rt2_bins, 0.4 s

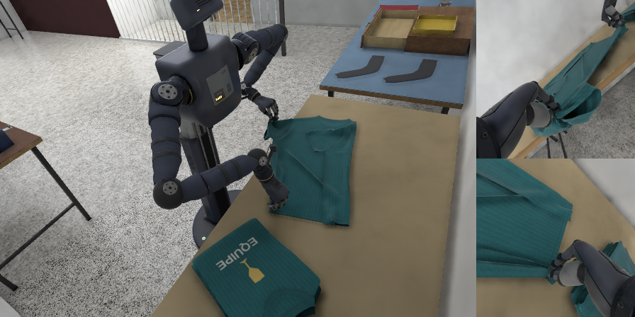R 423 -146 54, -30 -3 -95, 95 11 -30, 0, tips 16 38 126, 22 52 126, 8 51 126, -12 47 122, -28 49 109. L 138 296 62, 45 -5 -89, -88 11 -45, 0, tips 6 -52 119, 21 -46 124, 4 -60 131, -11 -42 119, -28 -49 109. Base. Camera 859 -744 942, -53 54 -66, 79 59 -15

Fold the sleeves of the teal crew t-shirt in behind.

0 128 128 128 128 128 128 255 128 128 128 128 128 128 128 128 128 128 128 128 128 128 128 138 127 141 131 147 127 254 128 128 128 128 128 128 128 128 128 128 128 128 128 128 128 128 128 128
